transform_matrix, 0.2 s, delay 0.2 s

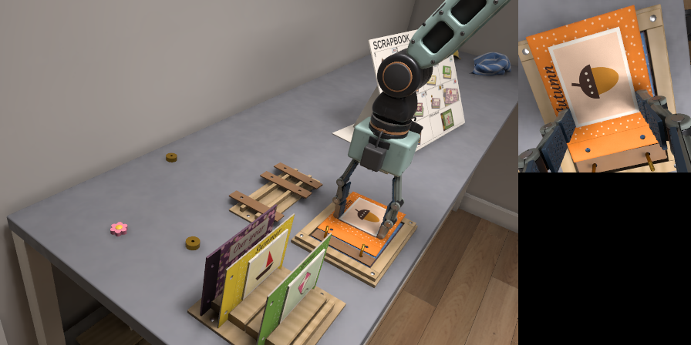R 412 -71 37, 0 0 -100, -100 -3 0, 76. Camera 223 599 519, 45 -72 -53, -80 -59 11
matrix: 0.026 -1.000 0.002 0.412 -1.000 -0.026 0.001 -0.071 -0.001 -0.002 -1.000 0.037; gripper: 0.076

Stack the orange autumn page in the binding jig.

matrix: 0.024 -1.000 0.000 0.411 -1.000 -0.024 0.003 -0.072 -0.003 0.000 -1.000 0.038; gripper: 0.066
